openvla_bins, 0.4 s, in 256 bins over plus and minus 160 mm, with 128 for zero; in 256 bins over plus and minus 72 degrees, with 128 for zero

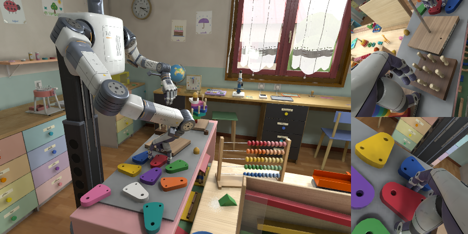R -70 192 981, -4 97 25, -93 -13 36, 67, tips 15 6 124, 24 88 126, 6 88 125, -10 40 66, -21 39 60. L -50 -94 1350, -2 95 31, -43 -29 86, 21, tips 15 -29 125, 24 -65 125, 7 -65 125, -10 -40 66, -21 -39 60. Base. Camera 1322, 1 -95 -32

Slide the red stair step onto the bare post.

128 131 129 128 128 128 179 128 128 128 128 128 128 128 128 128 128 128 128 128 128 128 121 156 123 128 130 128 57 128 128 128 128 128 128 128 128 128 128 128 128 128 128 128 128 128 128
